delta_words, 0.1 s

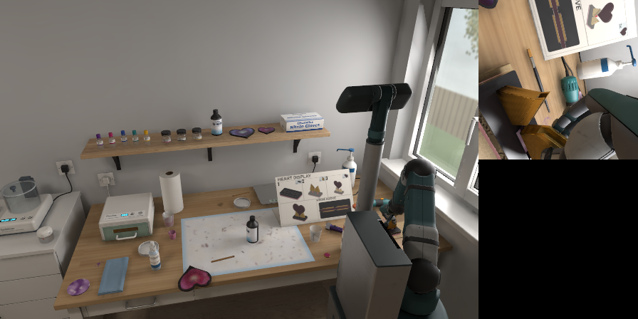R 733 1045 1377, 51 85 15, -31 1 95, 12, tips 15 32 124, 22 59 126, 4 59 126. Base. Camera 1121, -1 45 89, 100 2 0

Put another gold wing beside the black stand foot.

R right 0 tipaway 0 close 12t502515496i499491497m501494497 B500500500
